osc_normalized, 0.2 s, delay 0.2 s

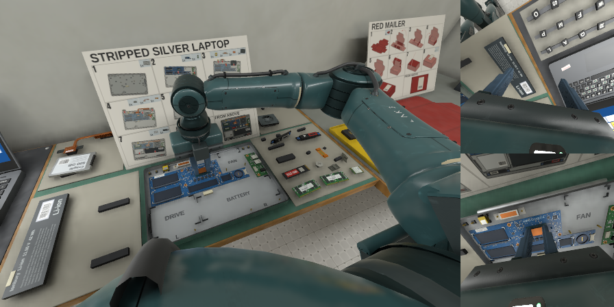R 423 -61 28, 0 0 -100, 1 -100 0, 21. L 369 368 110, 0 0 -100, 60 80 0, 92. Base. Head -20 46. Camera 105 -27 404, 66 -24 -72, -34 -94 0

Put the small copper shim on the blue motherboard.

[0.000, 0.001, 0.000, -0.013, 0.005, -0.003, 0.44, 0.000, 0.000, 0.000, 0.000, 0.000, 0.000, -0.68, 0.000, 0.000, 0.000, 0.000, 0.000]
